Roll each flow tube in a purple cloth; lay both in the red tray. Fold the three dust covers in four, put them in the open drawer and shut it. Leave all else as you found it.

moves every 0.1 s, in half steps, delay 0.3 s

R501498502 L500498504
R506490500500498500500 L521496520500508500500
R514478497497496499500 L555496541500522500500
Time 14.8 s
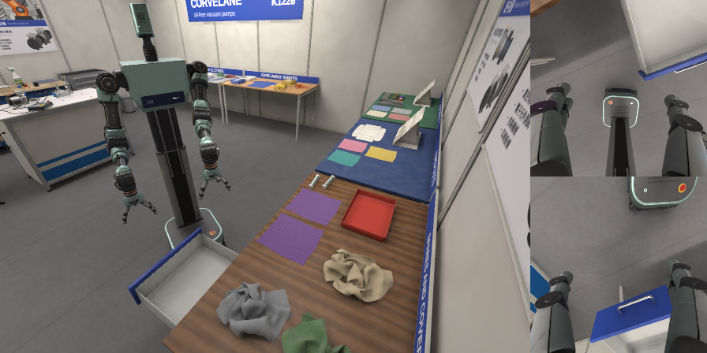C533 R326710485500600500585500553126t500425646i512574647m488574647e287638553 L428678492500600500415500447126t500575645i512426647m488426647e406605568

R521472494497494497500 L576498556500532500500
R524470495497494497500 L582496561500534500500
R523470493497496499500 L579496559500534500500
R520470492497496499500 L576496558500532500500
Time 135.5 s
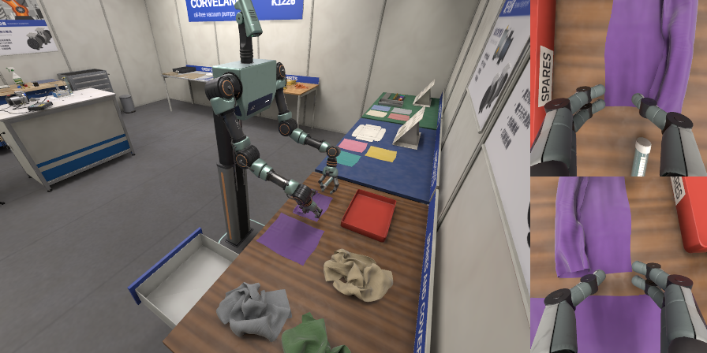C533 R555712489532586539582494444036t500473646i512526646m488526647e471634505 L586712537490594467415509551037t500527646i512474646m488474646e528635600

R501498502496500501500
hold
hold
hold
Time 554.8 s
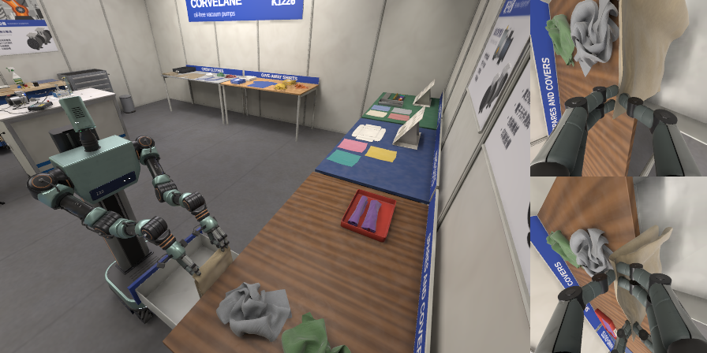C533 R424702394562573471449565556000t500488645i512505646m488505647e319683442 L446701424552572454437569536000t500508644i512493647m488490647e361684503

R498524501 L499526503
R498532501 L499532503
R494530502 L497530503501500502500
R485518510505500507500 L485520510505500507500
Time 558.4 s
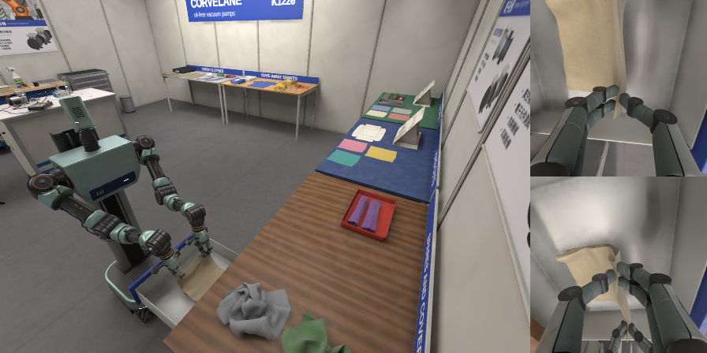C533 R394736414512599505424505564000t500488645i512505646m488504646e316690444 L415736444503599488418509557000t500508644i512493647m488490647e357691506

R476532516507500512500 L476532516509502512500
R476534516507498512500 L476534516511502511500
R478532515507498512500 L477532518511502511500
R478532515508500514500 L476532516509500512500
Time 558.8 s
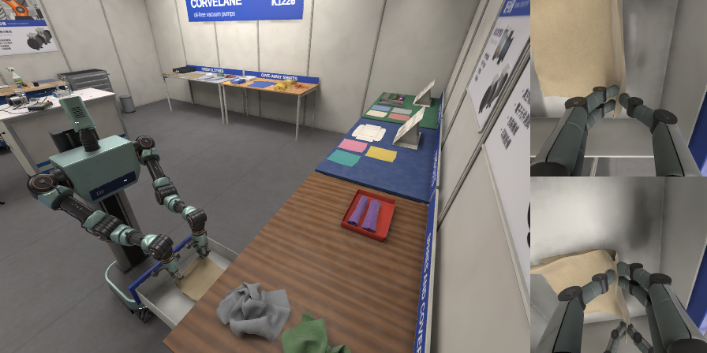C533 R389743417502599511423495564000t500488645i512505646m488504646e315690444 L410743447494600494419498558000t500508644i512493647m488491647e358691507

R481528512504500511500 L482530514505500509500
R483528511503498507500 L485528512505500507500
R485526510504498505500 L485526510505500507500
R484524508504500505500 L487524510504502505500
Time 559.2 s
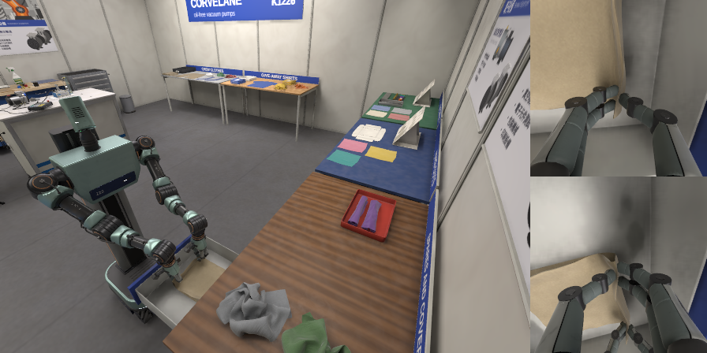C533 R384751421492598516424483563000t500488645i512505646m488504646e315690443 L405751450485599502420487558000t500508644i512493647m488491647e358691507

R490514506 L492514507
hold
hold
hold
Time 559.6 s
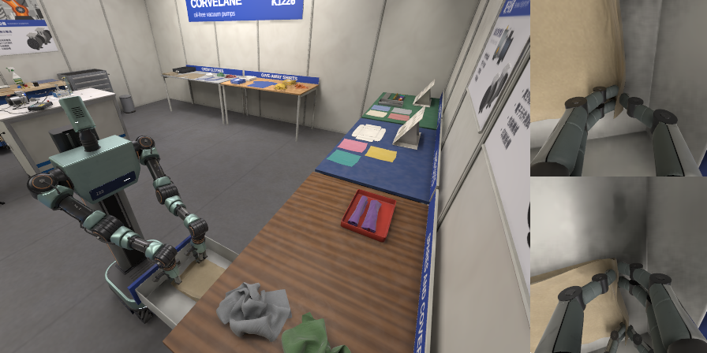C533 R382756422488598519424479562000t500488645i512505646m488504646e315689442 L403756452482598505421482558000t500509644i512493647m488491646e359691507

R498498501t500523487i500483491m500482490 L497500503t500479488i500520489m500518491
R498496501t500512494i500494496m500494496 Lt500490495i500509495m500509496
R498494501t500500499i500506499m500507499 L497498503t500503500i500496498m500498499
R496492501t500495500i500510500m500511500 L497496503t500508501i500492499m500494500
R497492503t500494501i500510501m500511501 L497494503t500508501i500491499m500493500
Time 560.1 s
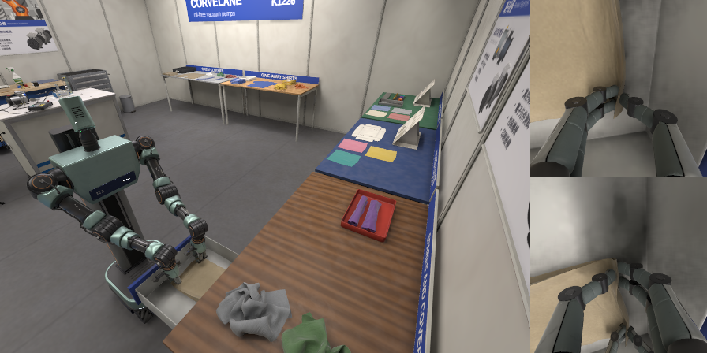C533 R381756423488598518424479562000t500488645i512505646m488504646e315690442 L403756452482598505421483558000t500509644i512493647m488491646e359691507

R497492503 Lt500507502i500493501
Ri500503501m500502501 L498494501t500502501i500497501m500498501
Li500500501
Rm500499500 Li500501500m500501500
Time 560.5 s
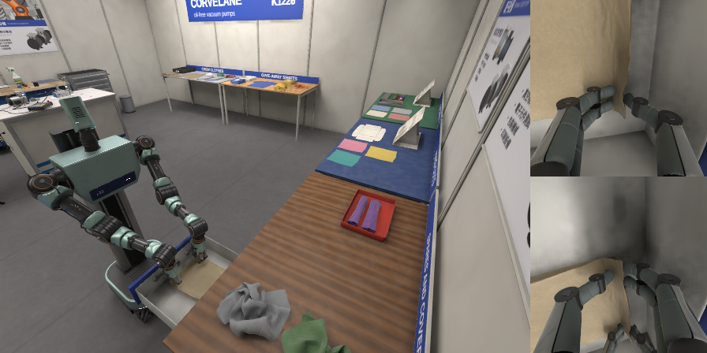C533 R381755423488598518424479562013t500484645i512514646m488515646e315690442 L403755453481598505421482558014t500516645i512485646m488485646e358692507

Rt500501500i500499500
R498494501 L496494501
R496482501 L497480503
R496466501 L497468503
R497460503 L497460503
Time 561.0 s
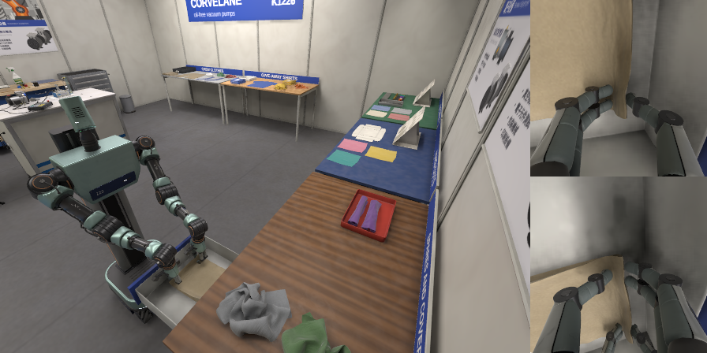C533 R381755423488598519424479562016t500483646i512516647m488516647e315690443 L403755452481598505421482558016t500517646i512484647m488484647e358692507

R498458501 L498458501
R507456495497500497500 L509456495497498497500
R518452486493500492500 L519452488495498491500
R522452485492500490500 L522452485494500490500
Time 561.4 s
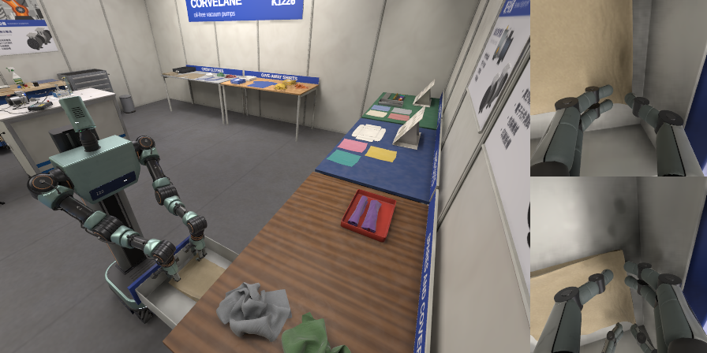C533 R381749423488598518424479562015t500484646i512515647m488516647e315691444 L402750453482598505421482558016t500517646i512484647m488485647e357692507

R520452486492500490500 L520454486494500490500
R522452485492502490500 L522452485495500487500
R523454487492502490500 L520452486496500489500
R523452487492500490500 L522452485494498490500
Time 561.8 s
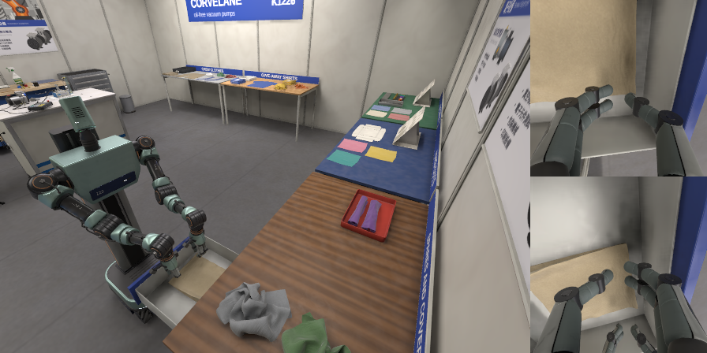C533 R385740420493599514423485562015t500484646i512515647m488516647e316689444 L406740450486599501420488558016t500517646i512484647m488485647e358690506

R520454486494500490500 L521456488494498490500
R512472491495500493500 L512472493495500493500
hold
L498498501
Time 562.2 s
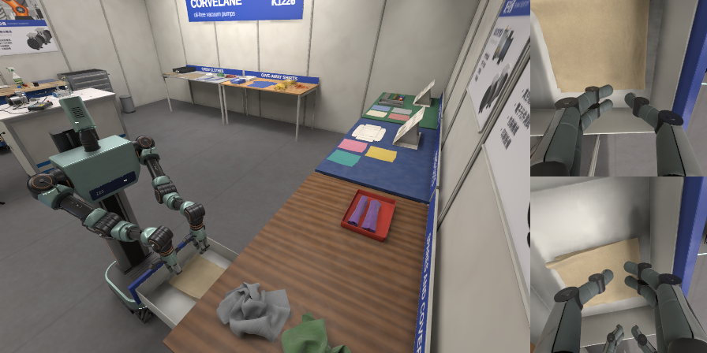C533 R390730417500600508423495564015t500484646i512515647m488516647e318686443 L411730447495600497419498558016t500517646i512484647m488485647e359687504

hold
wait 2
R497494503 L499494503
R499484503e501482497 L499484503e504482499
R498470501e500466496 L499470503e502466499
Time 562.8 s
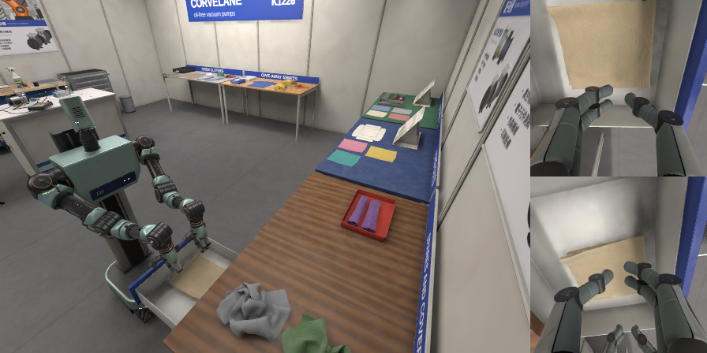C533 R392727415503600506423498564015t500484646i512515647m488516647e319685443 L413727445498600495419501558016t500517646i512484647m488485647e360686504

R498456501e500454496 L496456501e502454499
R496446501e502450495 L496448501e504450499
R496444501e502450495 L498446501e506450498
R498452501e502454495 L499450503e506452498
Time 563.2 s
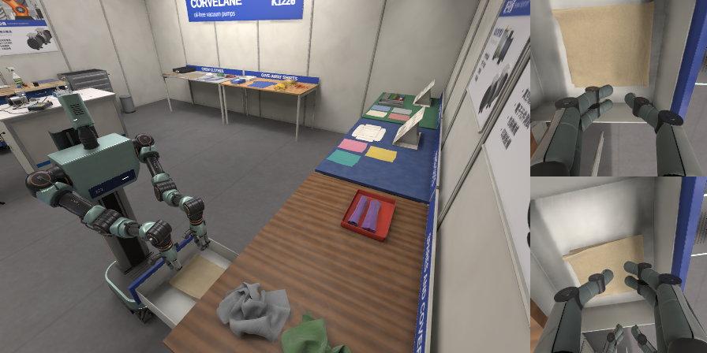C533 R392722415503600506423498564015t500484646i512515647m488516647e319681443 L413722445498600495419501558016t500517646i512484647m488485647e360683504

R498458501e502454495 L499456503e504454499
R498456501e500454496 L498458501e504454499
R498458501e500454496 L498460501e504454499
R496460501e501456497 L496460501e502456499
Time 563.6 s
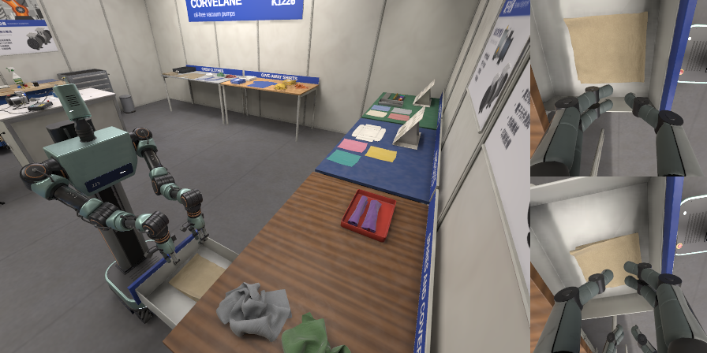C533 R392711415503600506423498564015t500484646i512515647m488516647e319672443 L413711445498600495419501558016t500517646i512484647m488485647e360673503

R496458501e501454497 L497456503e502454499
R498458501e501454497 L499458503e502454499
R499468503e500458496 L499468503e503458501
R499480503e500470496 L498480501e503470501
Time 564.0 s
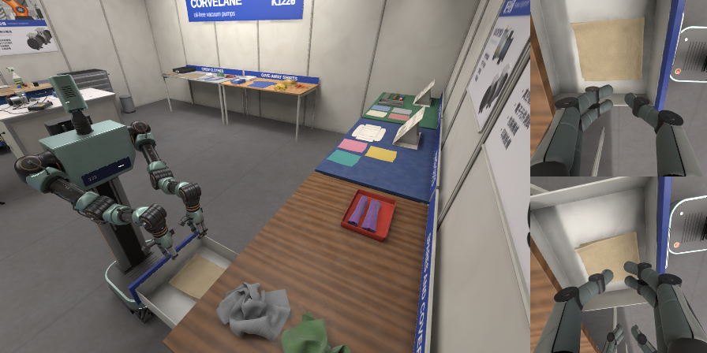C533 R392702415503600506423498564015t500484646i512515647m488516647e319663443 L413702445498600495419501558016t500517646i512484647m488485647e360664503

hold
hold
hold
hold
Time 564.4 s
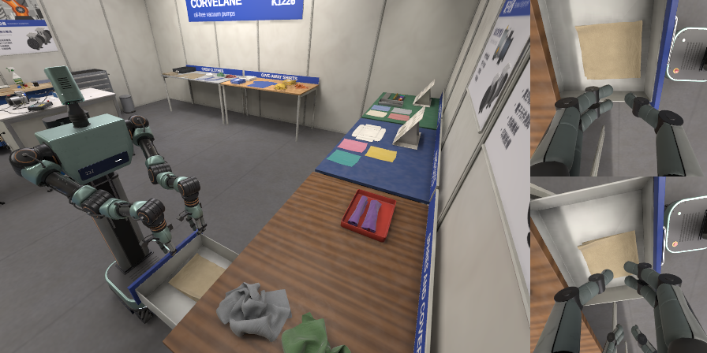C533 R392697416503600506423498564015t500484646i512515647m488516647e319655443 L413697445498600495419501558016t500517646i512484647m488485647e360656504

R496496501
R492494497501506497500t500492500i500508500m500507500 L497498503500508500500t500508499i500492500m500492500
R482492488500516494500t500489500i500511500m500510500 L498498505502522499500t500510499i500490500m500489500
R475490480498524490500 L500498504501530497500
R472490479499526487500 L499498503499532498500t500504500m500495500
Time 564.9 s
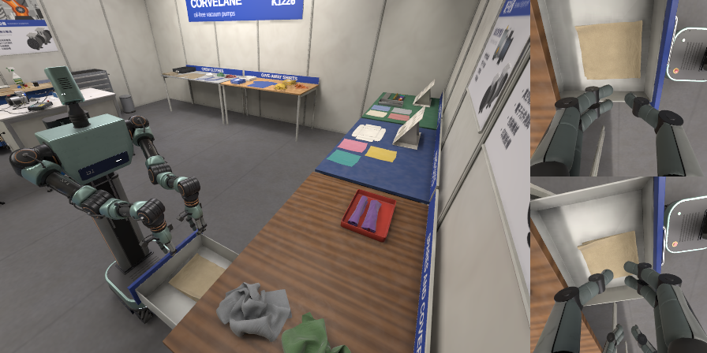C533 R392697415503600506423498564015t500484646i512515647m488516647e319655443 L413697445498600495419501558016t500517646i512484647m488485647e360656504

R472488479500526489500 L498498505499534498500
R475490480500526489500 L500498506501534497500
R475490480498526490500 L500498504502534499500
R475490480498526490500 L500498504502534499500
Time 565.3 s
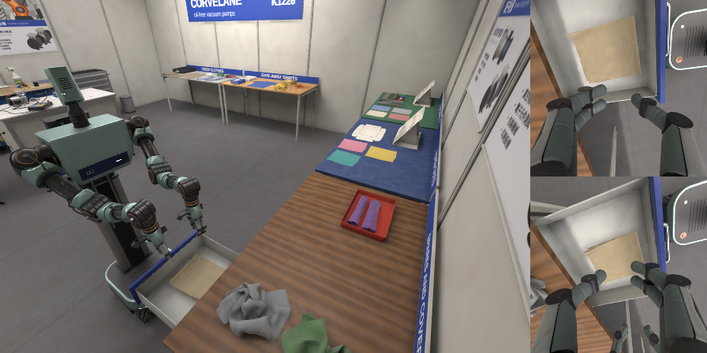C533 R388695412511599505434503575035t500474646i512525647m488525647e314662443 L413697446498600496432501573035t500527645i512475647m488475647e360656504

R475488480500526489500 L498498505499532498500
R475490480500526489500 L498500505499532498500
R475490480498526490500 L500500504502534499500
R478490481498526490500 L500498504502532499500
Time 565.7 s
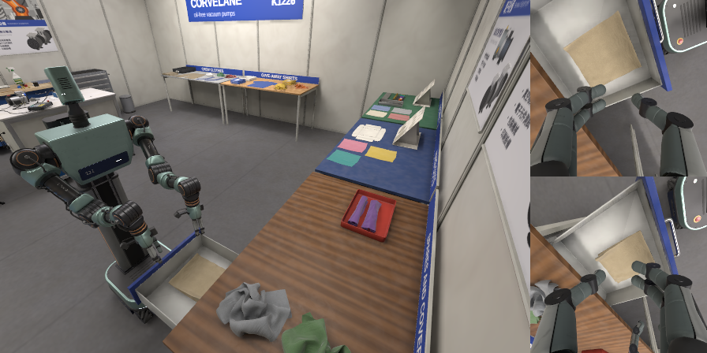C533 R383693407519598501451508587036t500473646i512526647m488526647e309668443 L414697447498600497453501588036t500527645i512474647m488474647e360655504

R477490479500526489500 L500498504499534498500
R475490480500526489500 L498498505499534498500
R475488480500526489500 L498498505502532499500
R475490480498526490500 L500498504502532499500
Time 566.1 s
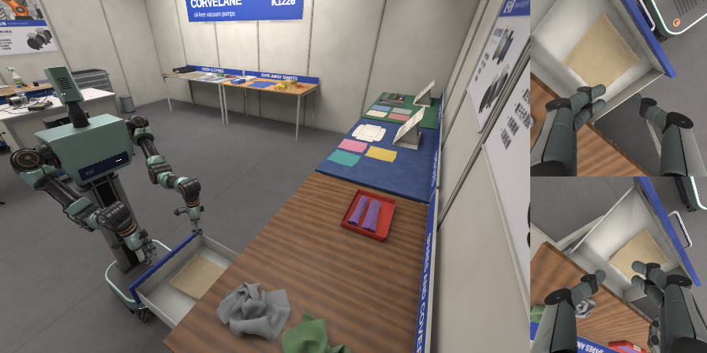C533 R378691402527596496470512595036t500473646i512526647m488526647e303673442 L414697447498600498477501597036t500527645i512474647m488474647e360656504

R476490482498526490500 L500498504499534498500
R475490480500526489500 L500498504499534498500
R475490480500526489500 L498498505502534499500
R476490482498524490500 L500498504501534497500
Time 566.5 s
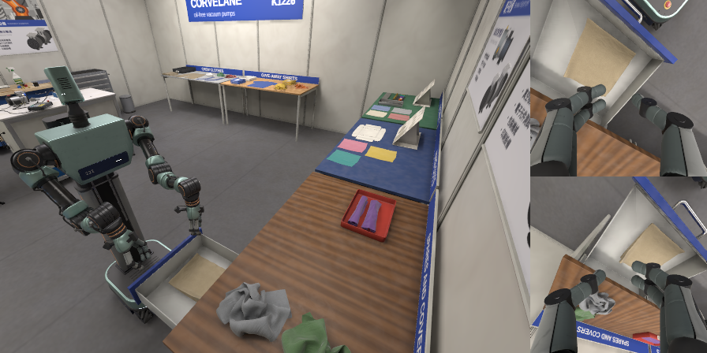C533 R373689397534594490490514599036t500473646i512526647m488526647e298677441 L414697448498600499502501600036t500527645i512474647m488474647e360656504

R476490482498524490500 L500498504499532498500
R478490481500526489500 L498498505500532500500
R478490481500526489500 L500498506500532500500
R477490479498526490500 L500500504501532497500
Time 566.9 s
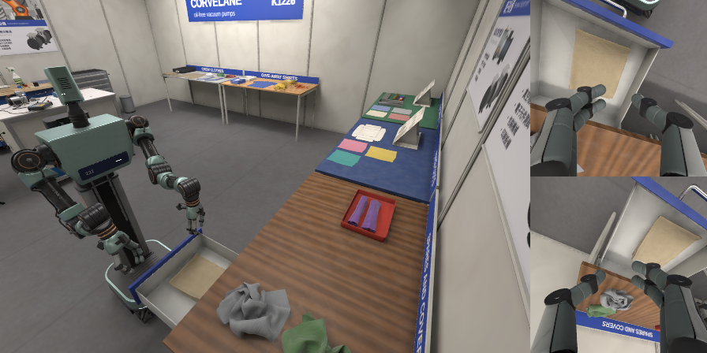C533 R368688392538591482511514598036t500473646i512526647m488526647e292680440 L414697449500600500528500596036t500527645i512474647m488474647e360656504

R482492486499520492500 L500500504501526497500
L497498503
hold
R499498503
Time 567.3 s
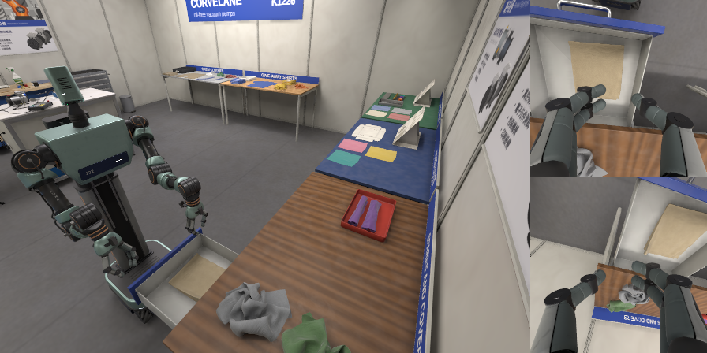C533 R363686387541587474531513594036t500473646i512526647m488526647e287683438 L415698449500600500551500586036t500527645i512474647m488474647e359657504

hold
B502500500
B507500500
B514500500
B522499501
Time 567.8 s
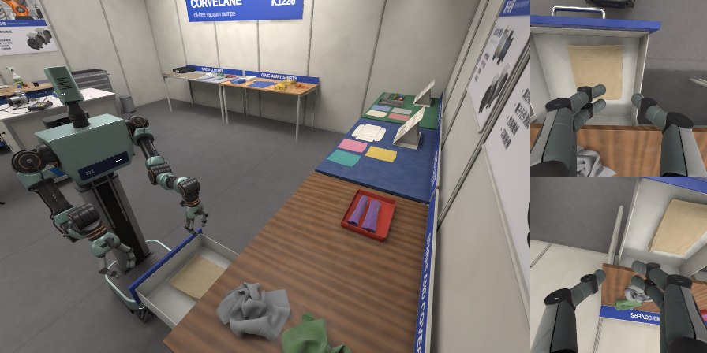C533 R362685386542587472535512593036t500473646i512526647m488526647e286683438 L415698449501600500555499583036t500527645i512474647m488474647e359657504

R504500499 B530499501
B536499501
B542499500
B546499501
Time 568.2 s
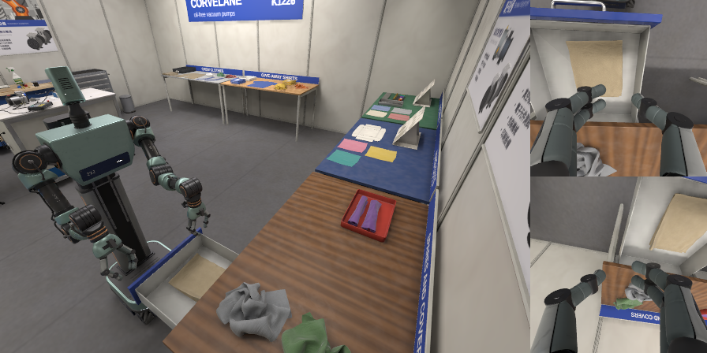C533 R366685383542586472535513593036t500473646i512526647m488526647e291683434 L419697447501600500555499583036t500527645i512474647m488474647e364657501

B552499501
B555498501
B558498501
B561498501
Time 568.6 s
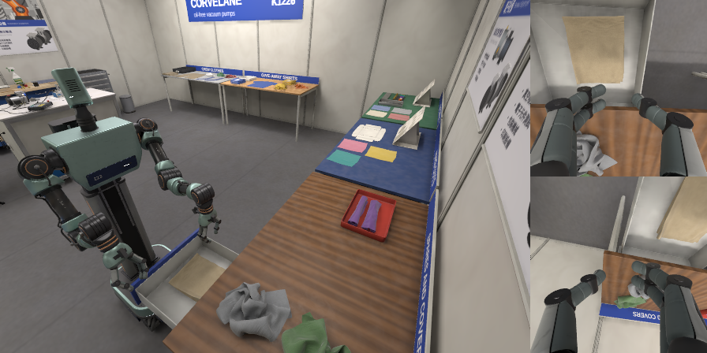C533 R382685372542586473535513593036t500473646i512526647m488526647e305683424 L434697436501600500555499583036t500527645i512474647m488474647e378657491

B561499501
B560499502
B560498502
B560498501
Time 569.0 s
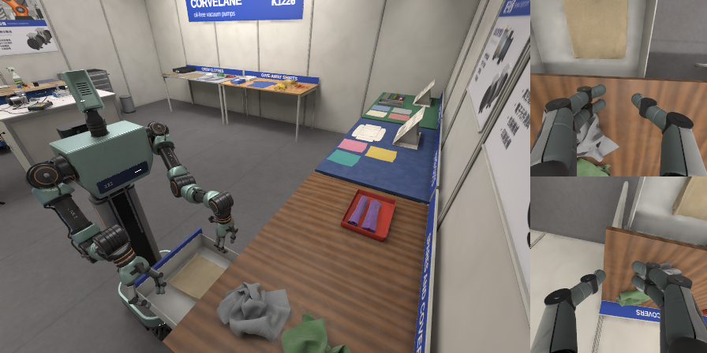C533 R403685357542587473535513593036t500473646i512526647m488526647e326683409 L455698421501600500555499584036t500527645i512474647m488474647e399657476

B557498501
B554499501
B550499501
B544499501
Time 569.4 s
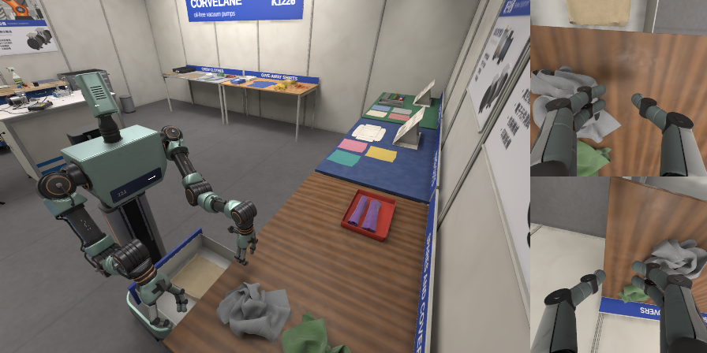C533 R425685343542587473534513593036t500473646i512526647m488526647e348683393 L477698407501600500554499584036t500527645i512474647m488474647e421657461

B538499501
B532499501
B525499500
B519499500
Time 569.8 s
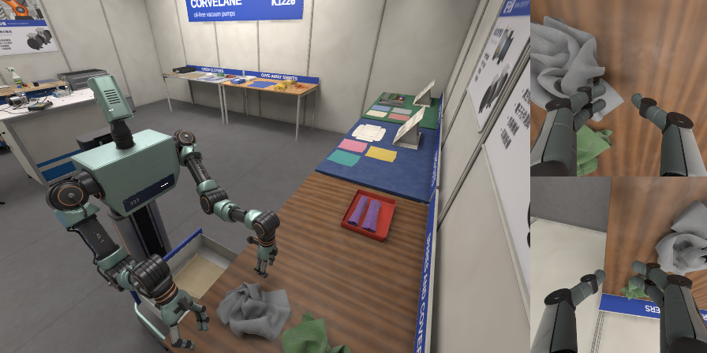C533 R444686330542587473534512593036t500473646i512526647m488526647e367683381 L496698394500600501554499584036t500527645i512474647m488474647e439657448

B511500500
hold
hold
hold
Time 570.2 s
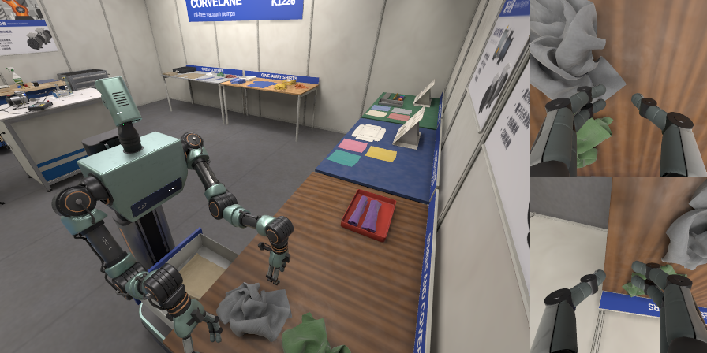C533 R454685323542587473534512593036t500473646i512526647m488526647e376683374 L505698387501600501554499584036t500527645i512474647m488474647e448657441

hold
hold
hold
hold
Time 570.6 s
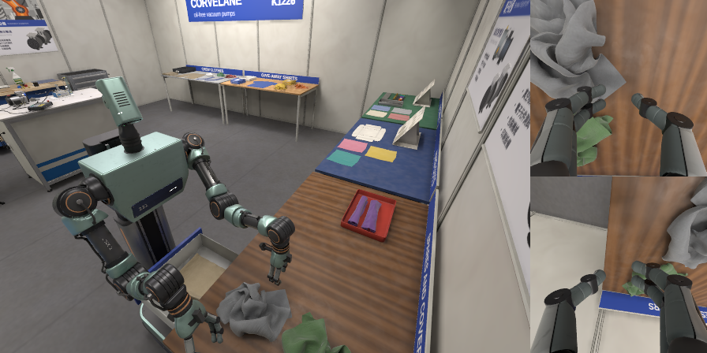C533 R454685323542586473534513593036t500473646i512526647m488526647e377683373 L505697387501600500554499584036t500527645i512474647m488474647e449657441

hold
hold
hold
L499520498i500501500
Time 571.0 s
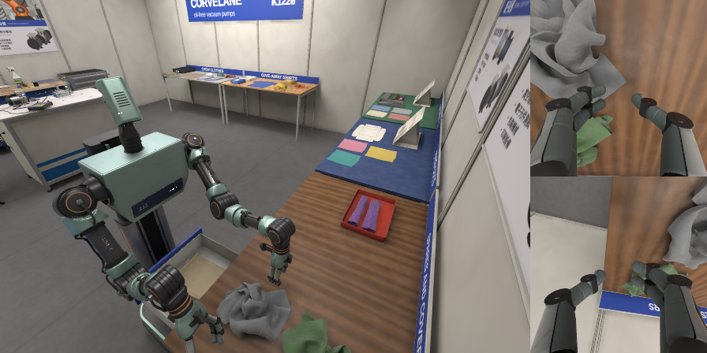C533 R455685323542587473534512593036t500473646i512526647m488526647e377683373 L506698387501600501554499584036t500527645i512474647m488474647e449657441

L500542494t500496499i500504499m500503499
L498550494500502500500t500498500i500502500m500502500
L498548494t500496499i500504499m500504499
L498550494498502501500t500500501i500500501m500501500
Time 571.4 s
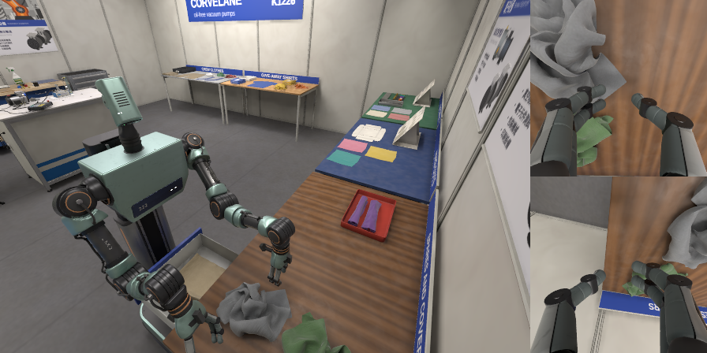C533 R454685323542587473534513593036t500473646i512526647m488526647e377683373 L506699387501600501554499584036t500527645i512474647m488474647e449657441

L499548492t500496499i500503499m500503499
L499548492t500501501i500499501m500499501
L498544494i500499500
L499528498
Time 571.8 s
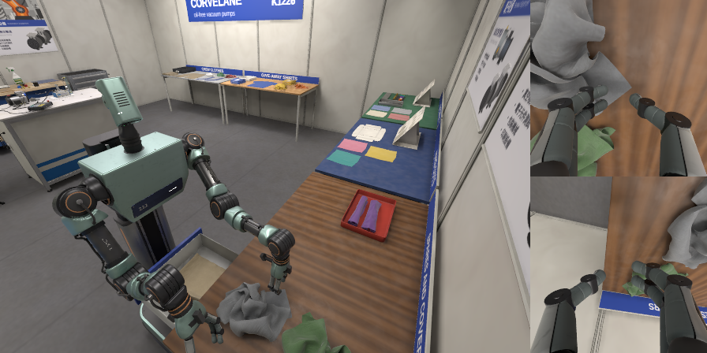C533 R454685323542587473534513593036t500473646i512526647m488526647e377683373 L506711385500600501555499583029t500524645i512478646m488477646e450658441

L498514501t500501500
L499506503
L497506503
L499506503
